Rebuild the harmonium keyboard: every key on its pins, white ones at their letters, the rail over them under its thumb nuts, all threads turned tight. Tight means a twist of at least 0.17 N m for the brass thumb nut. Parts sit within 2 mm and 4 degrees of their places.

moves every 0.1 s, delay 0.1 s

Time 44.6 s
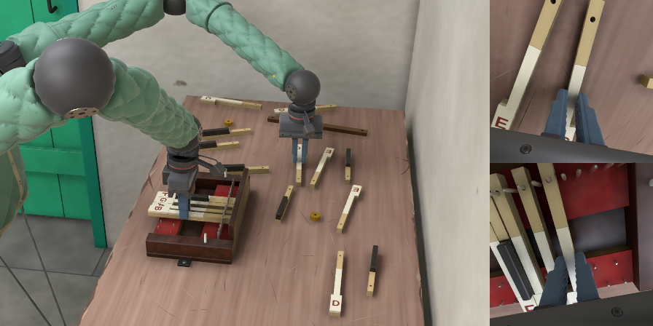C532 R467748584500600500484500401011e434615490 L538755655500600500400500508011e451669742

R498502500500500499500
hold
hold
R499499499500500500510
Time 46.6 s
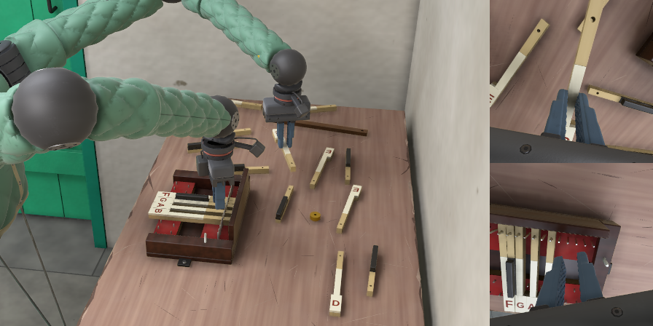C532 R491731571500600500529500404016e430622473 L524735641500600500402500478011e449658741

R535493479500481499500e509521492 L468485467500481500500
R536494478500481499500e510523493 L467486467500481500500
R534494479500481500500e510522495 L468489467500481501500
R535494479500480500500e511522497 L468489466500481501500
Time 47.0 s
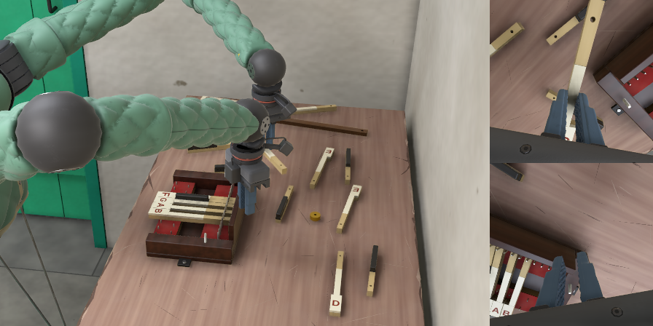C532 R506729562500600500553500415016e432628469 L511730627500600500412500453011e451653736

R536495479500480499500 L467491466500481500500
R535496479500481499500 L468492467500482500500
R535495479500480499500 L467494467500481500500e512488476
R534496479500481500500 L468495467500481501500
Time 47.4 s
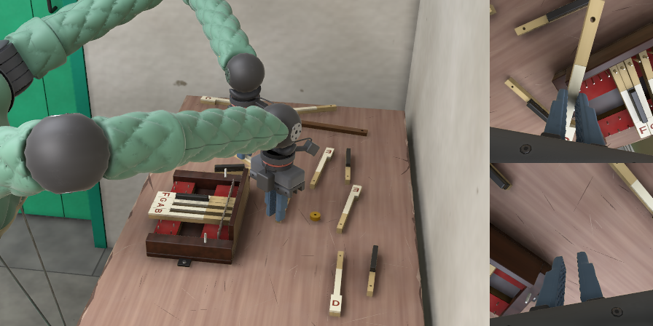C532 R521728554500600500575500434016e435636467 L498727614500600501427500431011e454647729

R535496479500481500500 L467496466500481501500
R536497479500480499500e515521508 L467497466500481500500
R536497479500480499500e515519510 L468498467500481500500
R533496480500481499500 L468498467500481500500
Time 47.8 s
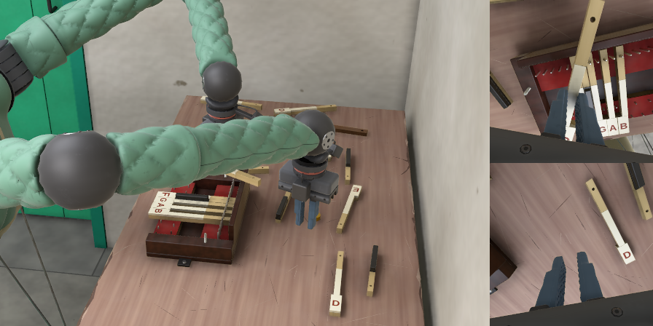C532 R536727545500600500590500457016e438642468 L485727600499600501449500414011e458641719

R529496482499483499500 L468499467500481501500
R526497484499486499500 L468500467500482501500e512489466
R520498488500489500500 L471502471500483500500
R514497491500492500500 L475503475500486500500
